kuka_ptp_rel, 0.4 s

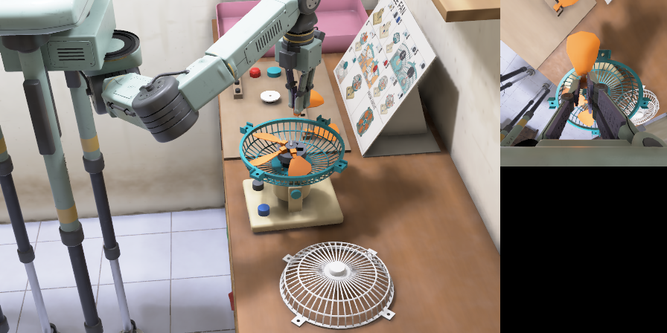R joints 68 108 -65 110 -64 106 -4, 629 -63 220, 0 0 -100, 80 -60 0, 11. Torso joints 610. Base. Camera 578 -1473 1084, -3 81 -59, 100 2 -3

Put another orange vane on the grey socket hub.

PTP_REL {A1 8.46, A2 -0.01, A3 -2.80, A4 0.41, A5 -0.75, A6 -3.06, A7 -19.78}
GRIP(0.1)
